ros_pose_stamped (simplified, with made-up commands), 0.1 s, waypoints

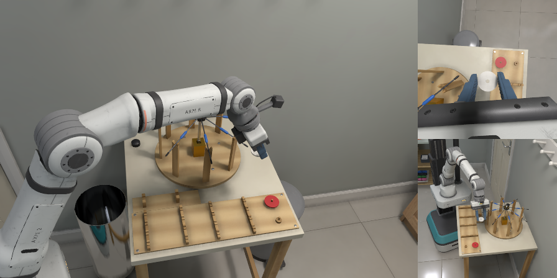R 732 18 209, 43 -7 -90, -16 -99 0, 37. Camera 235 -482 880, 40 61 -69, 87 -50 6
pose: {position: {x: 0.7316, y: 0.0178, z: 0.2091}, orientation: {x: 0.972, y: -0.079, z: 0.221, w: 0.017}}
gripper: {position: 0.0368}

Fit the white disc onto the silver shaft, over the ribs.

pose: {position: {x: 0.7134, y: 0.0946, z: 0.2190}, orientation: {x: 0.974, y: -0.058, z: 0.221, w: 0.010}}
gripper: {position: 0.0317}
